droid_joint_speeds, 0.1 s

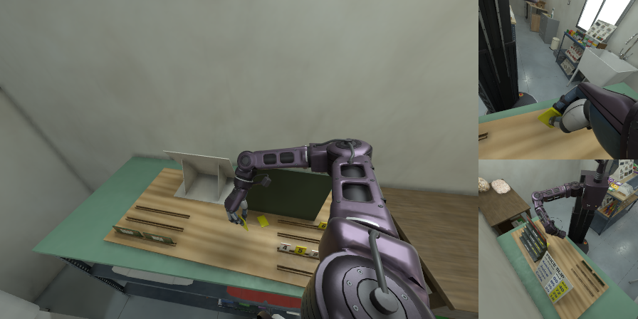R joints 86 69 -105 105 123 -70 -58, 348 -231 192, -35 -7 -93, 1 100 -8, 0, tips 13 32 104, 20 44 106, 6 45 105, -9 36 47, -18 35 43. Torso joints 792. Base. Camera 120 -54 685, 63 -46 -63, -59 -81 0

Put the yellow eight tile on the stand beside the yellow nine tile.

[0.12, -0.11, 0.12, -0.62, 0.40, -0.03, 0.74, 1.00, 0.000, 0.000, 0.000, 0.000, 0.000, 0.000, 0.000, 0.000, 0.000, 0.000, 0.000, 0.000, 0.000, 0.000, 0.000, 0.005, 0.000, 0.000, 0.00]
